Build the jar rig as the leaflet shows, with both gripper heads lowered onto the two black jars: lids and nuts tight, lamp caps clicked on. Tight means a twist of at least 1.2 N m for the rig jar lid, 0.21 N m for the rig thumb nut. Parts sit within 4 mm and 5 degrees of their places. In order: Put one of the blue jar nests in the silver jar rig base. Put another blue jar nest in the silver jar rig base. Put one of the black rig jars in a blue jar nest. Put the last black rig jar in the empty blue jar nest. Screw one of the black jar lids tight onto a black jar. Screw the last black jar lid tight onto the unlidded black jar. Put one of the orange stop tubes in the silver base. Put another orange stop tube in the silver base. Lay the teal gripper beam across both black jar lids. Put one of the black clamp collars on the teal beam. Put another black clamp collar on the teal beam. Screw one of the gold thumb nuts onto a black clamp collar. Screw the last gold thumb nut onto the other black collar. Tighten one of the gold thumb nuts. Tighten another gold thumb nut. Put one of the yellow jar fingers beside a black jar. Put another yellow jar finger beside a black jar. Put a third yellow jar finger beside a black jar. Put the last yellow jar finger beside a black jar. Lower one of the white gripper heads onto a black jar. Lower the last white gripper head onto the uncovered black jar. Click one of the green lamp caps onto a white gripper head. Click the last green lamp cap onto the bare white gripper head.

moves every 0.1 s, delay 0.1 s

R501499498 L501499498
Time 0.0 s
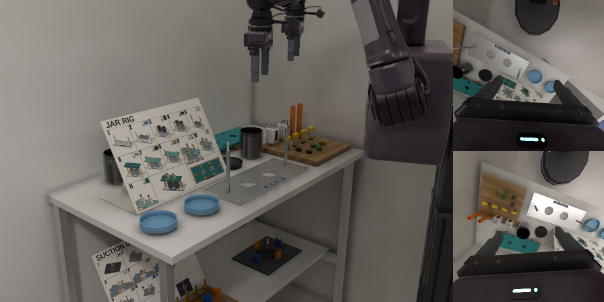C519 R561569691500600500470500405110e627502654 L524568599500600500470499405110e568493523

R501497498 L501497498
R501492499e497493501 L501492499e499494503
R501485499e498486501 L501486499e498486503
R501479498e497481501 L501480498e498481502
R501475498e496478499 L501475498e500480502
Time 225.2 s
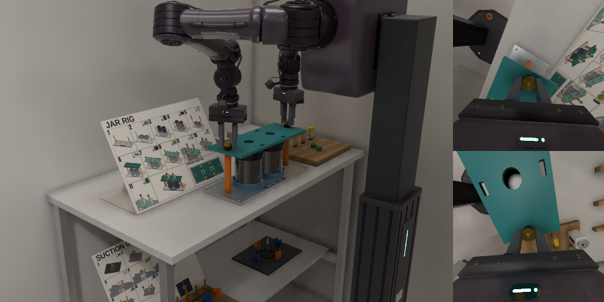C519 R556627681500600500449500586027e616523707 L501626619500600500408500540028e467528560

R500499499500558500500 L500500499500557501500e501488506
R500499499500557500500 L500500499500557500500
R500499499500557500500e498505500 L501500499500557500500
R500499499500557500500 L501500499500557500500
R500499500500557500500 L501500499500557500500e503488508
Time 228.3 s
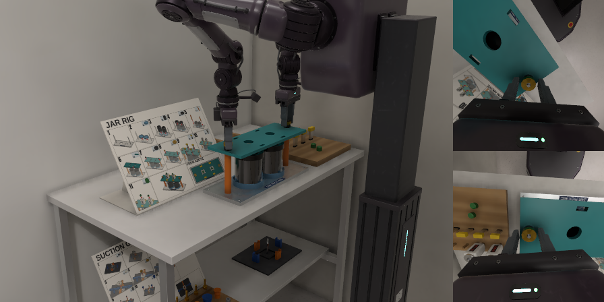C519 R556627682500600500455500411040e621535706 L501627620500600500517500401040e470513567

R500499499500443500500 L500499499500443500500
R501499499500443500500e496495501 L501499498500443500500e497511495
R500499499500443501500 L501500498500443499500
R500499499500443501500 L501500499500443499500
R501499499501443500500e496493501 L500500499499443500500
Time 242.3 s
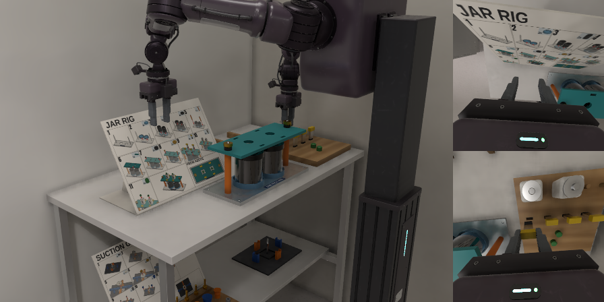C519 R561636715499600500567500575031e624529706 L450606614500600500566500575042e467514545

R482454475
R478458471e484483501
R476462468e476483500
R474465465e472481499
R472473461e465479497
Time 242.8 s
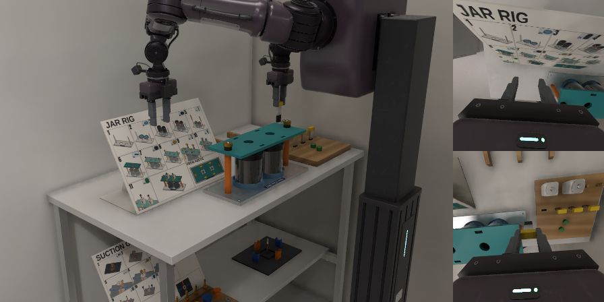C519 R549613700500600500567500575031e620520706 L450606613500600500566500575042e467514545

R470479458e458474493
R469488457e455481491
R468495456e453492489
R467500456
R467501456
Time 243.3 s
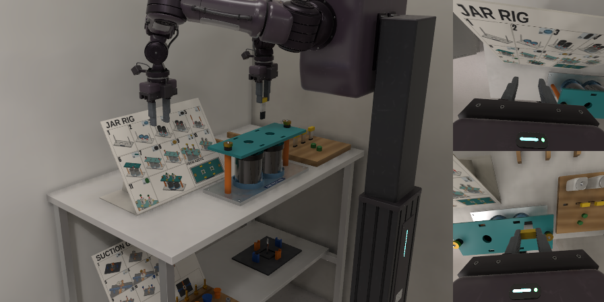C519 R532605678500600500567499575031e599510703 L450606613500600500566500575042e467514545

R468501456
R468501456e454493474
R469501457e456492470
R471501460e462500472
R481506473
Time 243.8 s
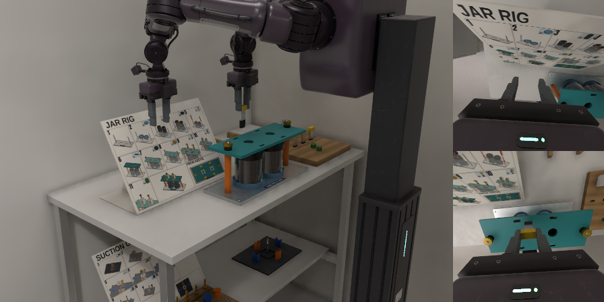C519 R513607654500600500567500575031e573509691 L449606613500600500566500575042e467514545

R492510487
R499508497
hold
hold
hold
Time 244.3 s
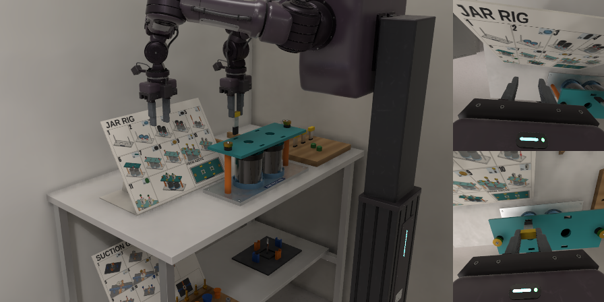C519 R508610648500600500567500575031e566511685 L450606614500600500566500575042e467514545

hold
hold
hold
R503499501
hold
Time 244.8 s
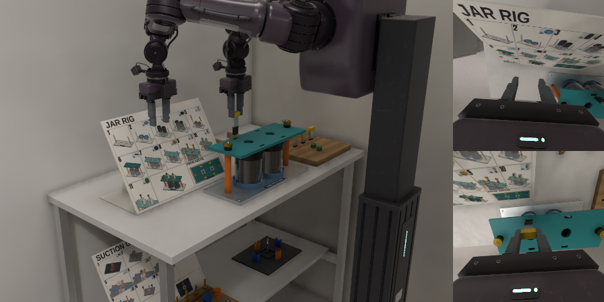C519 R508610648500600500567500575031e566511685 L449606613500600500566500575042e467514544

hold
hold
hold
hold
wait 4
R502503501
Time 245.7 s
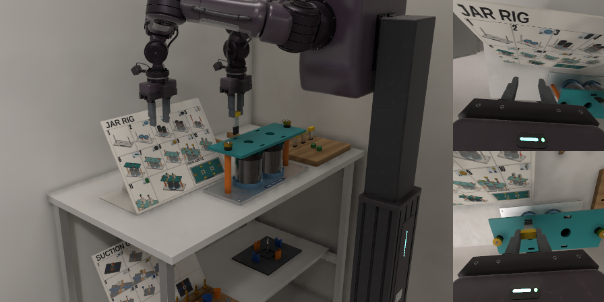C519 R509610648500600500567500575031e566511686 L449606613500600500566500575042e467514544

R502506501500499500500
R501507501
R501506501
R502506500
R502505500
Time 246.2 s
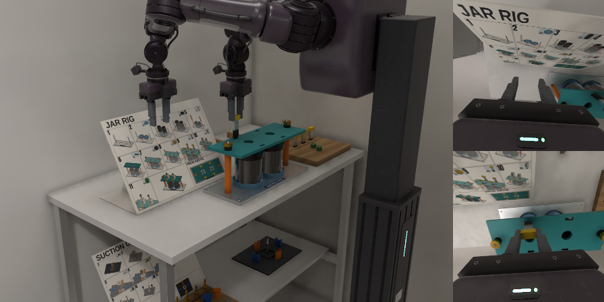C519 R508613649500600500566500575031e565513685 L449606613500600500566500575042e467514545

R502503500
hold
hold
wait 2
R502505500
R502511500
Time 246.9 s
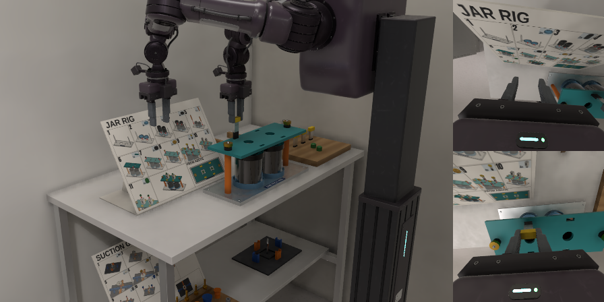C519 R509615649500600500566500575031e565514686 L449606613500600500566500575042e467514544

R501517500
R501520500
R502521500
R502519500
R502513500
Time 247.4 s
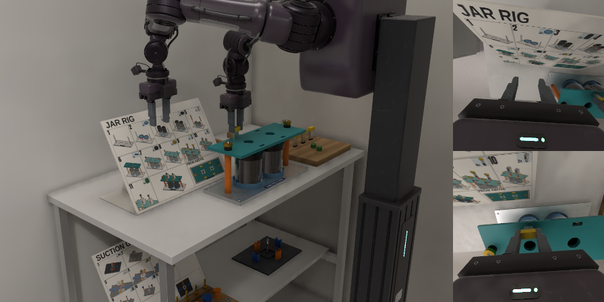C519 R509624649500600500566500575031e563520685 L449606613500600500566500575042e467514545

R502508500
R502504500
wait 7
R502499501500500500514
hold
hold
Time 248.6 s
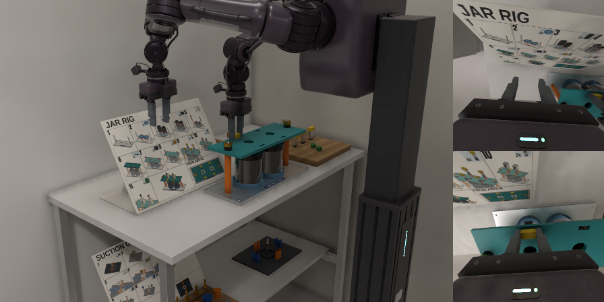C519 R509629649500600500566500575031e562522685 L449606613500600500566500575042e467514544

hold
hold
hold
R502495500
R502487500
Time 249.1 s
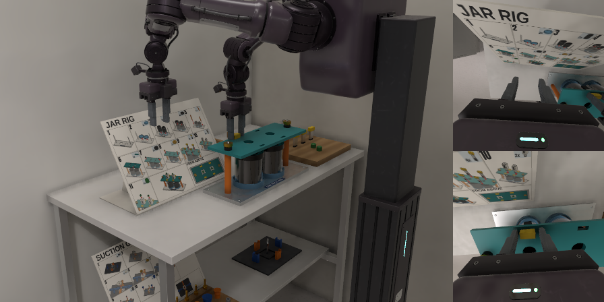C519 R509629649500600500566500575045e563522685 L450606613500600500566500575042e467514545

R509483509
R520483524e521485517
R528488535e530487523 L502499501500500500500
R533495540e535492524
R534499542e538495523 L502499500
